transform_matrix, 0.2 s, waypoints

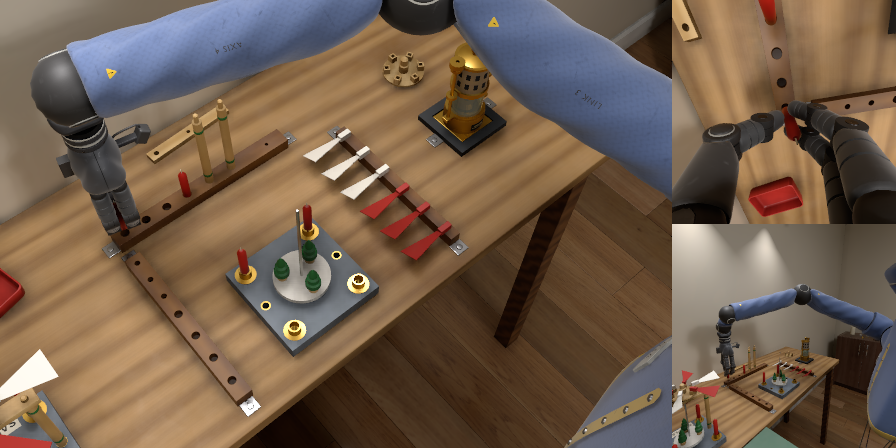R 908 185 928, -2 1 -100, -92 39 2, 0, tips 0 -11 177, 15 14 178, -15 11 178. Base. Camera 192 506 1972, 35 -42 -84, -76 -64 0
matrix: -0.391 -0.920 -0.019 0.908 -0.920 0.391 0.006 0.185 0.002 0.020 -1.000 0.928; gripper: 0.000; thumb: 0.000 -0.011 0.177; index: 0.015 0.014 0.178; middle: -0.015 0.011 0.178
base: 0.000 0.000 0.000

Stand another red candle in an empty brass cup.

matrix: -0.391 -0.920 -0.021 0.893 -0.920 0.391 0.006 0.170 0.003 0.022 -1.000 0.963; thumb: 0.000 -0.007 0.175; index: 0.015 0.010 0.177; middle: -0.015 0.009 0.177
